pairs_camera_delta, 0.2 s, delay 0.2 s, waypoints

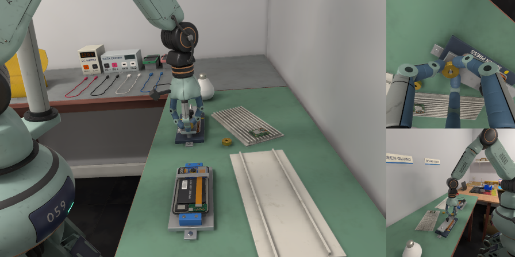R -14 -11 863, 8 89 45, 3 -45 89, 20, tips 0 -18 145, 18 2 145, -9 16 145. Base. Camera 430, -8 -89 -45

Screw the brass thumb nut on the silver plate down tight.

position x=-1 y=-2 z=-1 rotation rx=+0.3 ry=+3.6 rz=+1.8 grip=-3 thumb thumb_x=+2 thumb_y=+16 thumb_z=-9 index index_x=-29 index_y=-3 index_z=-18 middle middle_x=+18 middle_y=-24 middle_z=-19 | base forward=+0 left=+0 turn_left=+0.0
